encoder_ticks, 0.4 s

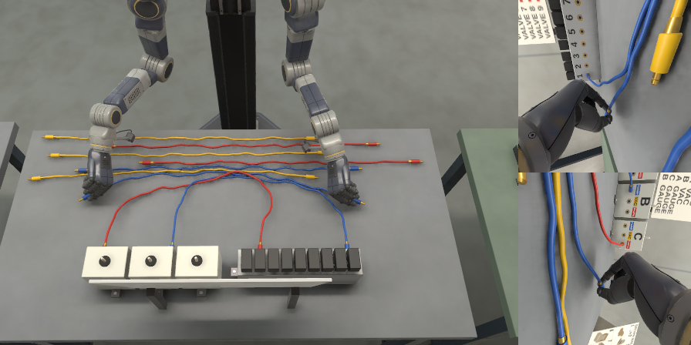R joints 89 9 -66 100 20 -43 -75, 516 -409 32, 45 -64 -63, 83 55 3, 1, tips 14 35 125, 16 58 126, 7 44 67, -10 41 59, -22 41 54. L joints 24 5 -11 99 -10 -44 -50, 537 365 32, 34 70 -63, -91 41 -4, 2, tips 14 -35 124, 16 -58 126, 7 -44 66, -10 -41 59, -21 -41 54. Torso joints 607. Base. Camera 1076 81 1202, -47 1 -88, 1 100 0
3056,2150,1295,3189,2274,1555,1191,1,14,35,125,16,58,126,7,44,67,-10,41,59,-22,41,54,2315,2109,1919,3176,1932,1548,1482,2,14,-35,124,16,-58,126,7,-44,66,-10,-41,59,-21,-41,54,607,0,0,2048

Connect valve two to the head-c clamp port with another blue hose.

3012,2283,1250,3130,2527,1564,1045,0,15,42,123,17,51,125,7,44,66,-10,42,58,-22,41,53,2379,2202,1911,3087,2238,1563,1151,0,15,-45,121,17,-48,122,7,-45,64,-10,-42,57,-21,-41,52,607,0,0,2048
